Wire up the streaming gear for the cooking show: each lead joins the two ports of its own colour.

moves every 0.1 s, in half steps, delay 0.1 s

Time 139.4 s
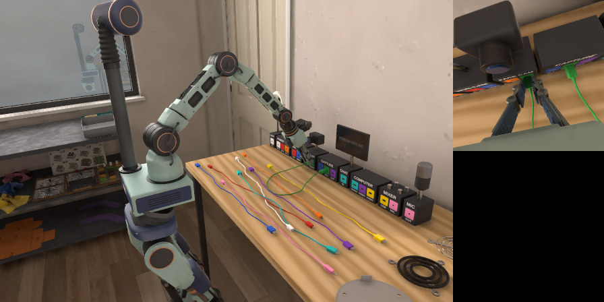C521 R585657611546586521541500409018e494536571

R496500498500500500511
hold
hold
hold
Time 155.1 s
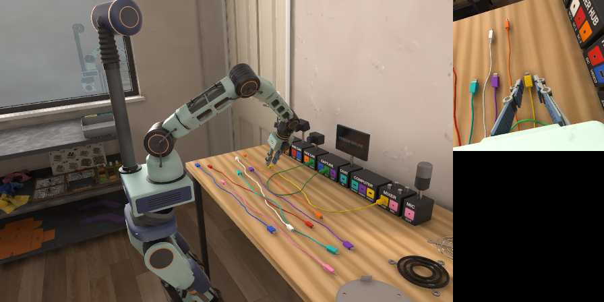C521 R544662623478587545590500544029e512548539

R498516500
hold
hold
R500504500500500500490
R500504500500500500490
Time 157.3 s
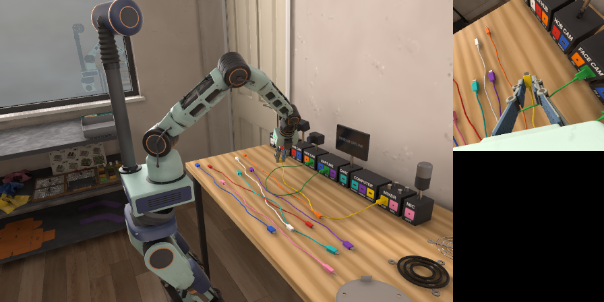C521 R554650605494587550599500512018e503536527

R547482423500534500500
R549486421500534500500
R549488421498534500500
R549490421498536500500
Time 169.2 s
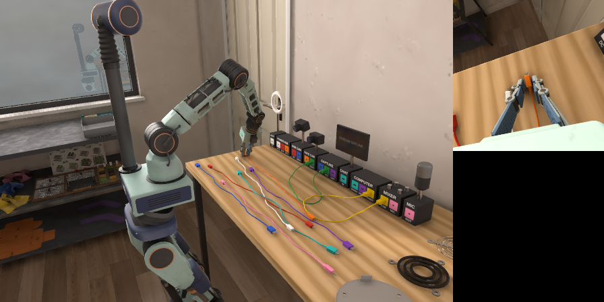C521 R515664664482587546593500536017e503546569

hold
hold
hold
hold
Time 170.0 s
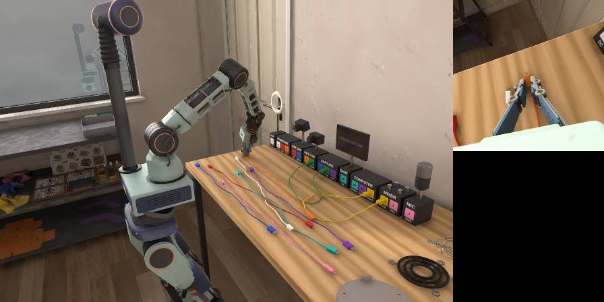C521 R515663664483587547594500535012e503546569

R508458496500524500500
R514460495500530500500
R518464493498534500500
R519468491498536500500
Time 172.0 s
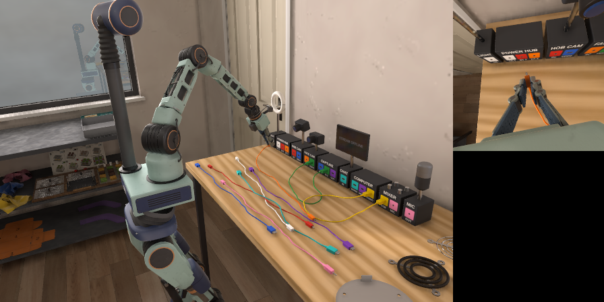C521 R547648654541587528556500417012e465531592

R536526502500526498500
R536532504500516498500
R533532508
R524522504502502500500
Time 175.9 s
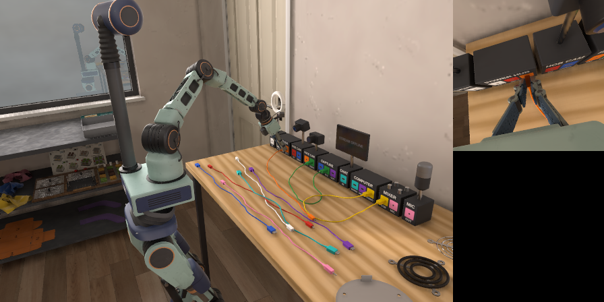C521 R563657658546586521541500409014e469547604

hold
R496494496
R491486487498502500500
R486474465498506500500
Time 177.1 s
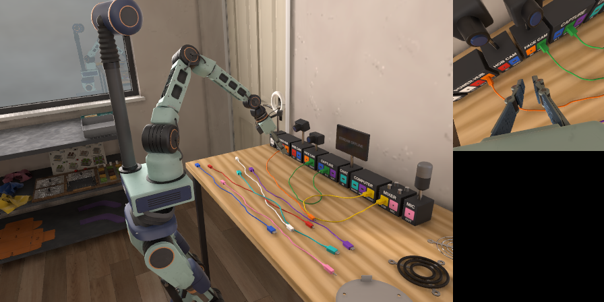C521 R558645622550586505510500400023e457532597

R503496394498534500500
R503498396498532500500
R503500394498532502500e502502500
R503502392500534502500e508506501
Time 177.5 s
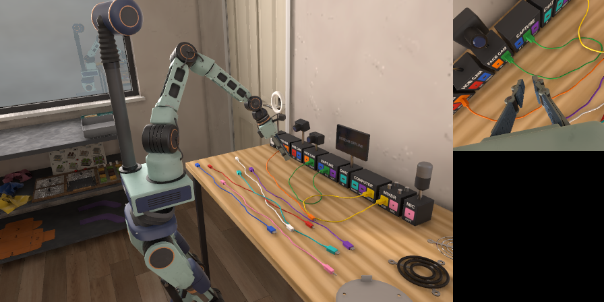C521 R558644599550586493486500401023e455529595

R503504394500532500500
R505504393498532500500
R507504393498532500500
R507506393498532500500
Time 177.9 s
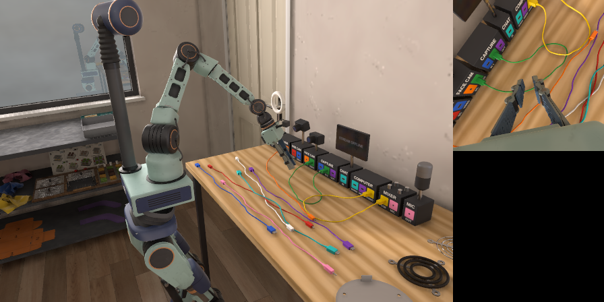C521 R559645575546587481462500408023e459530594

R505508391500534500500
R507510391500534500500
R507510393500532500500
R507512395500530500500
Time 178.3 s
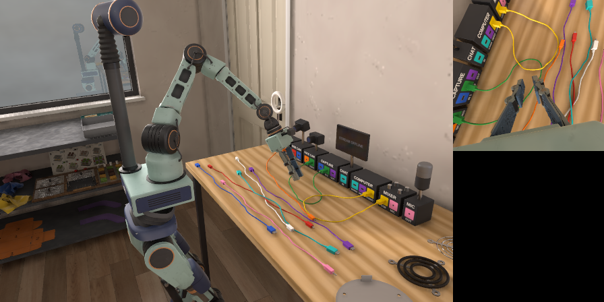C521 R561646551540587470440500420023e467532592

R507514395498532500500
R507518397498532500500
R508522399500532500500
R506526409500528500500
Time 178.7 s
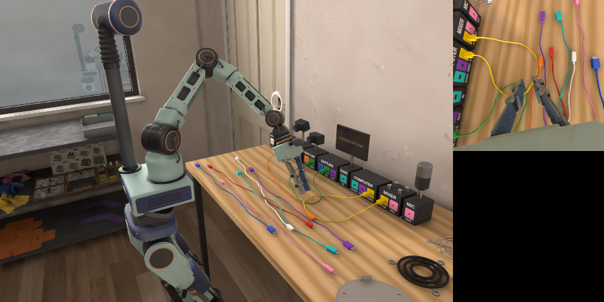C521 R563650528532587461422500437023e480537589

R507528423500522500500
R505526448500516500500
R502518472
R499510488
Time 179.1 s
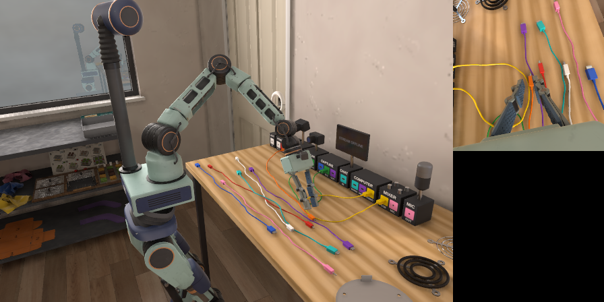C521 R565655511524587457412500452023e491544584

hold
hold
R500500502500502500500
R500500500
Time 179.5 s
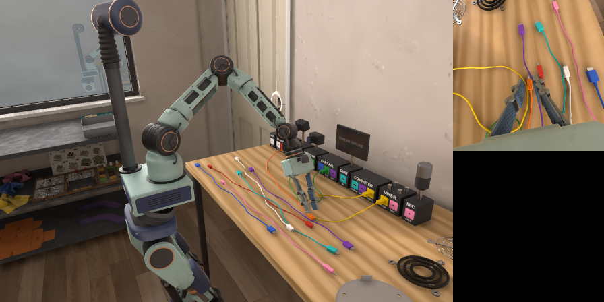C521 R565657510524587457412500452023e493544583

hold
R500500500500502500496
R500500504500506500500
R500504506498512500500
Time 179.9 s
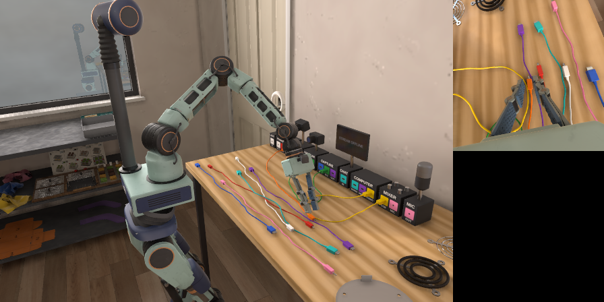C521 R565657510523587456411500453023e493545583

R500508506498518500500e504540532
R500516506500516500500e508538526
R500522504500510500500
R498520500
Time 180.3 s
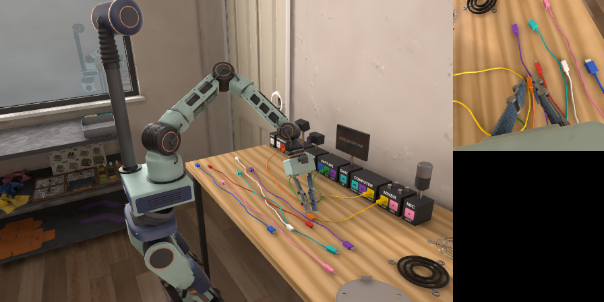C521 R565659511518587453407500463019e494552589

R500514500
hold
R500502500
R500500500500500500481
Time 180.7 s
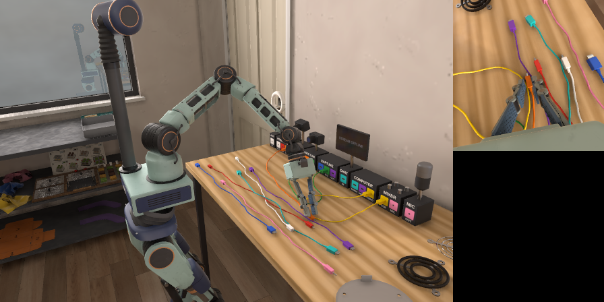C521 R565662511517586453406500465019e495554589

hold
hold
hold
hold
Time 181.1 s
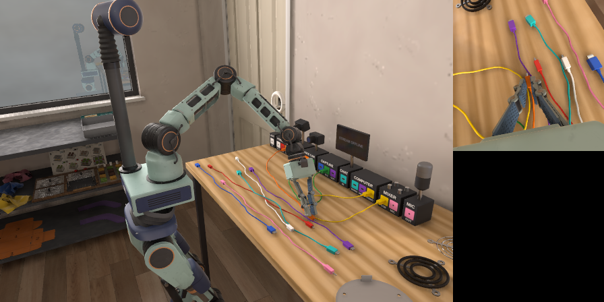C521 R565662511517586453406500465013e495554589

hold
hold
hold
R500488506500498500500
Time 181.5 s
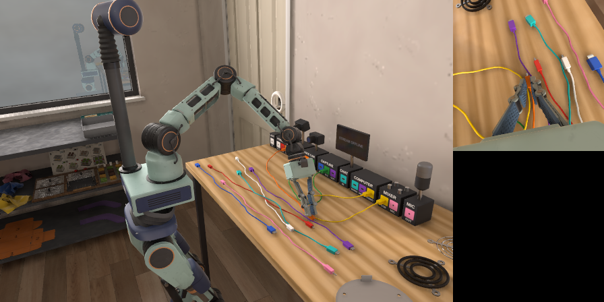C521 R565662511517586453406500465012e495554589

R499476514500494500500
R498462530500484500500
R499454546500476500500
R500456560500470500500
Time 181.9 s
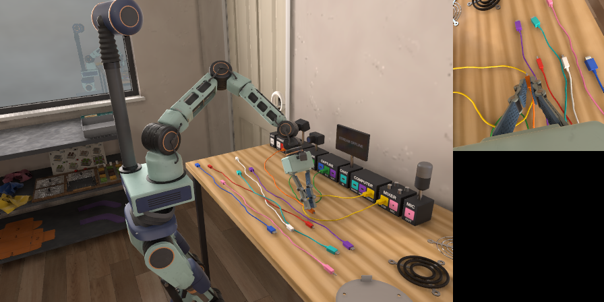C521 R565656516521586455410500457012e491549590

R500462570500466500500
R499470576500464500500
R499476576500464500500
R501480578500464500500
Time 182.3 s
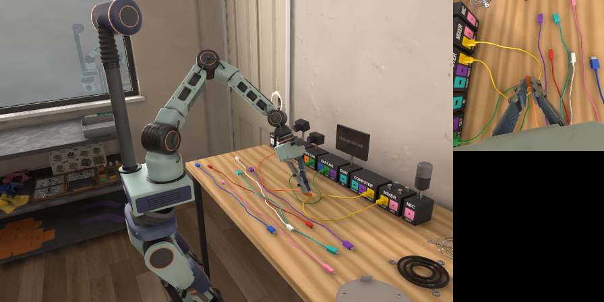C521 R564648532533586462424500435012e479538591

R503484578500464500500
R503486580500464500500
R501488580500464500500
R501490582500462500500
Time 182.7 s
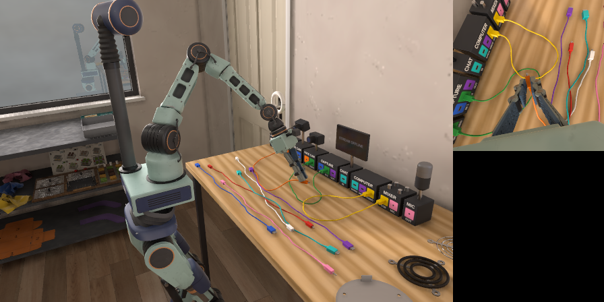C521 R565644549542586472445500417012e470531589

R503494582502462500500
R505496580502464500500
R505496582500464500500
R505498584500464500500
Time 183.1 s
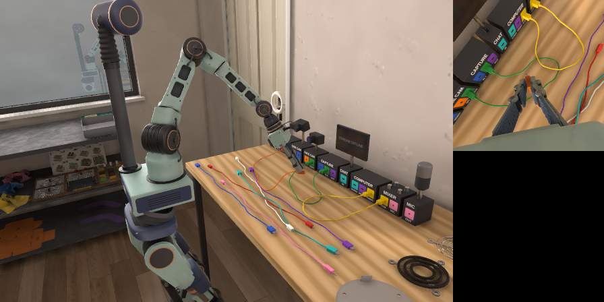C521 R565643567548586485470500405012e466525585

R505500582502464500500
R507502580502462500500
R509504582502462500500
R511508581500462500500
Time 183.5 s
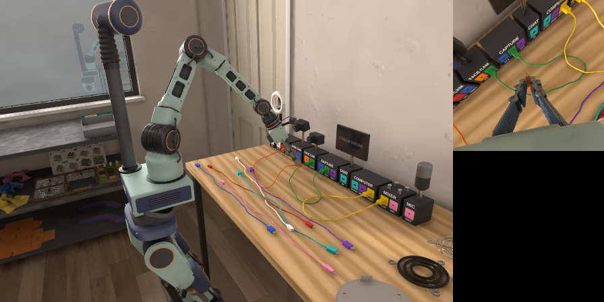C521 R566643585551586498498500400012e467523581

R513512579500464500500
R513516579502464500500
R517518577502464500500
R522524569502468500500
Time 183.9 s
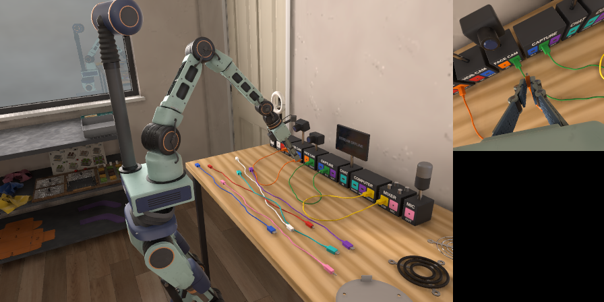C521 R569646603549586512525499403012e473524577

R524530561502474500500
R525532549502484500500
R522528535
R515522519500498500500
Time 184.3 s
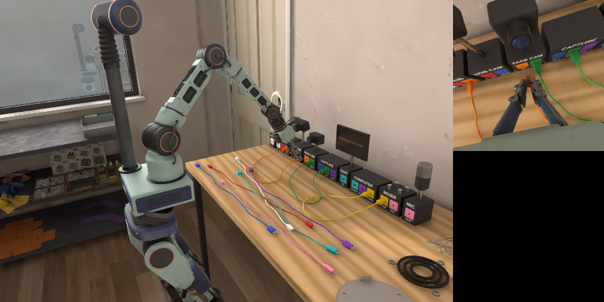C521 R574653615546586520541500409012e484530575

R511514509
hold
hold
hold
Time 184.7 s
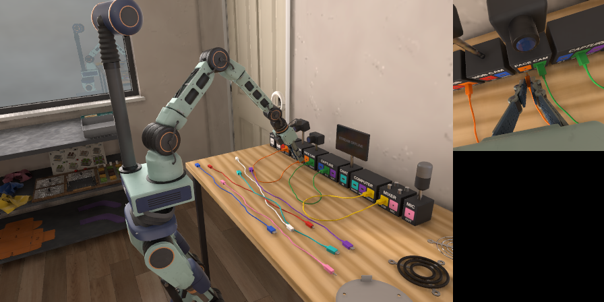C521 R576655617546586520541500409012e486533577

R504500504
R510502505
R512502505
R510500505
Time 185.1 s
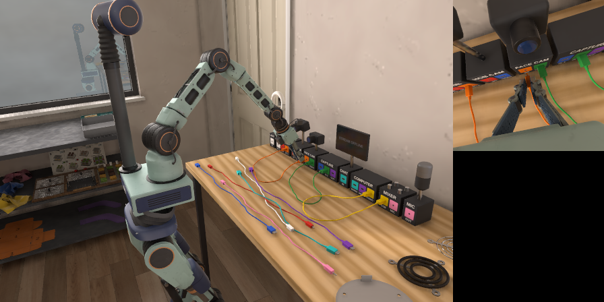C521 R577655618546586520541500409012e487534578

R510498505502500498500
R512498505
R512500503
R514500505
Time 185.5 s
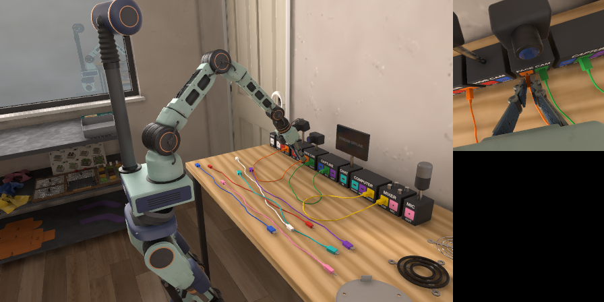C521 R579655619546586521541500409012e488535578

R514500505
hold
hold
R516500507
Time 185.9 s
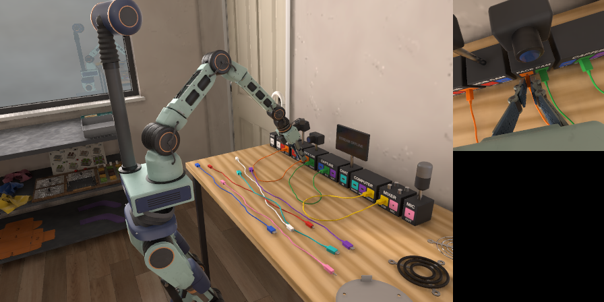C521 R579655619546586521541500409012e488536578

R523500509
R525500508
R527498510
R527498510
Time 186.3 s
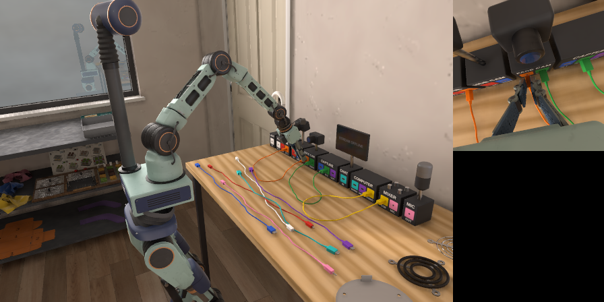C521 R580655619544587520541500409012e489537579

hold
R510500503
R502500500
R496500498
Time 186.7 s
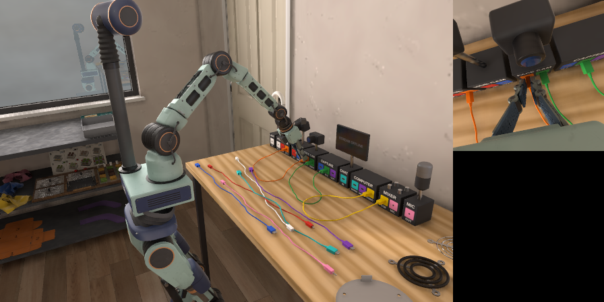C521 R581655620546586521541500409012e489537579

R494500496
hold
hold
R494500496498500502511
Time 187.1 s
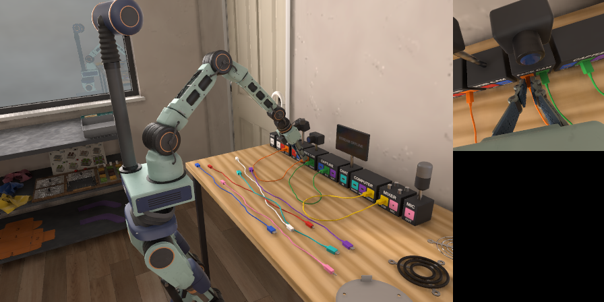C521 R581655620547585521541500409012e489536578

hold
hold
hold
R496496498500500500506
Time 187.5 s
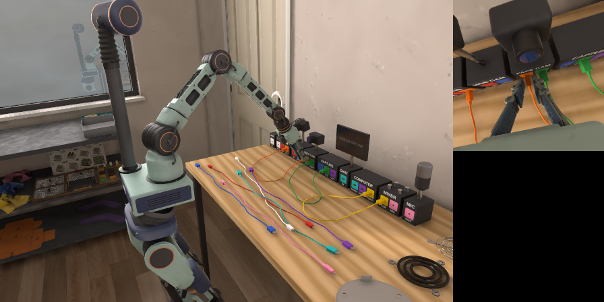C521 R580655619547586521541500409023e488536578

R488486497
R474476494500494500500
R461468490500488500500
R455466489500480500500
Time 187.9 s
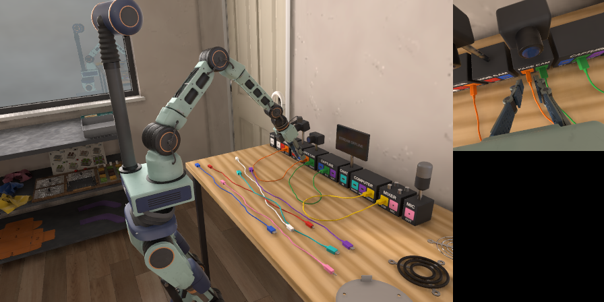C521 R576652618546586522544500410029e486532577

R453472491500472502500
R453480493500468502500
R452484495500466500500
R450486497500464500500
